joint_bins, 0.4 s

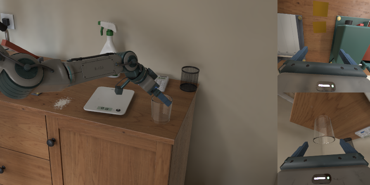R joints 22 47 54 22 -45 30, 614 -809 908, 48 -50 -72, 72 69 0, 110. L joints 44 0 63 0 -107 0, 724 239 955, 0 0 -100, 0 100 0, 110. Torso joints 859. Camera -428 -1066 1444, 85 28 -44, 33 -94 4

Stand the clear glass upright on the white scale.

152 118 81 126 154 105 255 128 128 129 128 127 128 255 128
